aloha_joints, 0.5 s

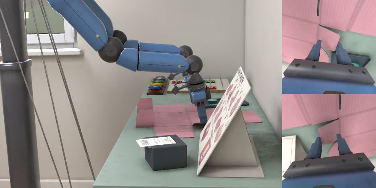R joints -6 32 52 7 -73 6, 649 -127 46, 18 13 -98, 1 99 13, 46. L joints 1 31 53 8 -74 -1, 649 194 46, 18 -13 -98, 0 99 -13, 46. Torso joints 762. Base. Camera 434 -1919 517, -2 98 -20, 100 1 -4
[0.013, 0.541, 0.925, 0.136, -1.293, -0.025, 0.48, -0.113, 0.555, 0.900, 0.115, -1.266, 0.106, 0.48, 0.762, 0.000, 0.000, 0.000]

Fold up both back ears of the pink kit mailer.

[-0.018, 0.532, 1.021, 0.339, -1.376, 0.009, 0.41, -0.146, 0.552, 0.988, 0.309, -1.324, 0.140, 0.41, 0.761, 0.000, 0.000, 0.000]
